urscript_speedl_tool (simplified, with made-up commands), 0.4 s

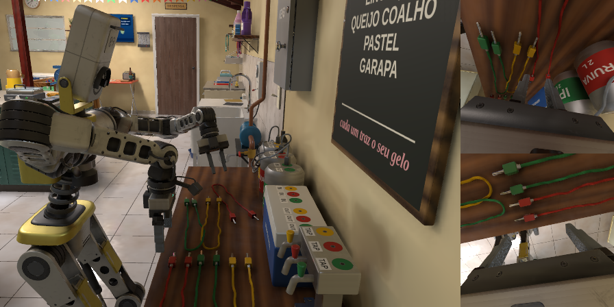R -156 451 795, 0 100 0, 1 0 -100, 110. L -31 425 1226, 27 87 -42, 96 -20 21, 32. Base. Camera 553, 1 28 96, 100 -2 0

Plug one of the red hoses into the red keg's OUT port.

right: speedl(in_tool([0.000, 0.000, 0.000, 0.00, 0.00, 0.00]), a=5)
right: rq_move(0)
left: speedl(in_tool([0.000, 0.000, 0.000, 0.00, 0.00, 0.00]), a=5)
left: rq_move(182)
set_base([0.000, 0.000, -0.045])
